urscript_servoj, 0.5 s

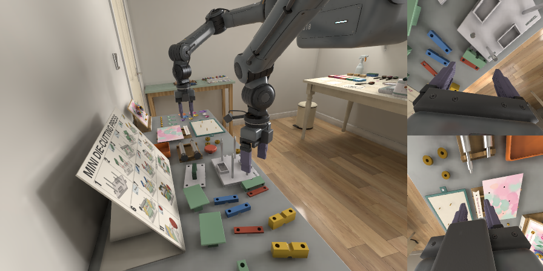R joints 88 49 -115 88 -64 0 39, 500 -346 131, 0 0 -100, 100 0 0, 41. L joints 91 20 -127 112 -56 -12 -58, 357 108 101, 1 1 -100, -83 -55 -1, 86. Torso joints 599. Base. Camera 606 572 439, -18 -89 -42, -97 23 -7
servoj([1.5433, 0.8553, -1.9996, 1.5372, -1.1219, -0.0064, 0.6835]) # right
rq_move(145) # right
servoj([1.5948, 0.3481, -2.2137, 1.9608, -0.9762, -0.2131, -1.0148]) # left
rq_move(22) # left
set_torso([0.599])
set_base([0.000, 0.000, 0.0000])

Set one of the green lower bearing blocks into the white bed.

servoj([1.5404, 0.8546, -1.9957, 1.5354, -1.1240, -0.0076, 0.6828]) # right
servoj([1.4516, 0.3405, -2.2225, 1.8378, -0.9273, -0.2976, -1.5847]) # left
